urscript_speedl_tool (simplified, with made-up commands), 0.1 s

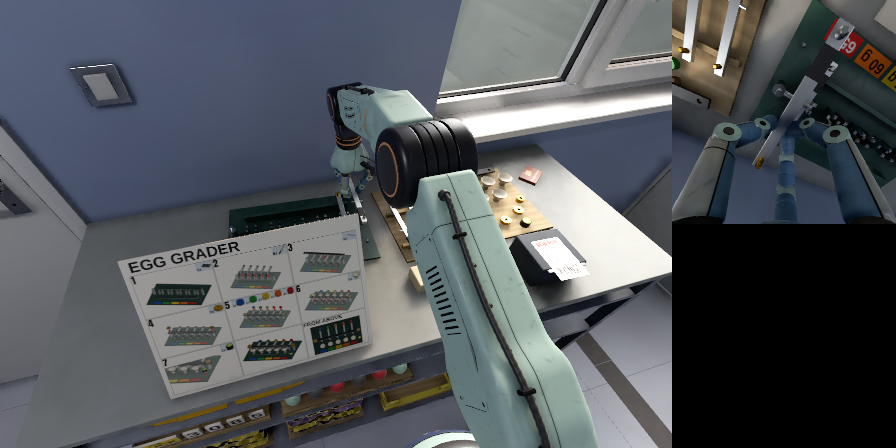R 42 588 650, 7 100 -1, -98 7 -20, 9, tips 0 -17 147, 7 7 143, -6 8 142. Base. Head -15 48. Camera 704, 0 74 67, 100 0 0

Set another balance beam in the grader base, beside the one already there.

speedl(in_tool([-0.036, 0.246, 0.000, 0.06, 0.01, 0.03]), a=5)
rq_move(255)
set_thumb([0.000, 0.000, 0.000])
set_index([0.000, 0.000, 0.000])
set_middle([0.000, 0.000, 0.000])
set_base([0.000, 0.000, 0.00])
set_head([0.00, 0.00])
